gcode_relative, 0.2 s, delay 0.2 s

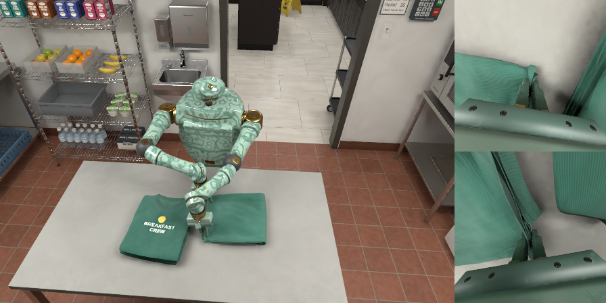R 490 64 19, 0 24 -97, 1 -97 -24, 10. L 695 88 21, 14 20 -97, 3 -98 -20, 8. Base. Camera 1528 335 1297, -74 -12 -66, -16 99 0

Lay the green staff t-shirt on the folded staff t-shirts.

T1 G91 G1 X0.1 Y-0.3 Z0.7 A-0.1 B0.2 C0.0 S3.2
T2 G91 G1 X0.0 Y0.0 Z0.0 A0.0 B0.0 C0.0 S4.6
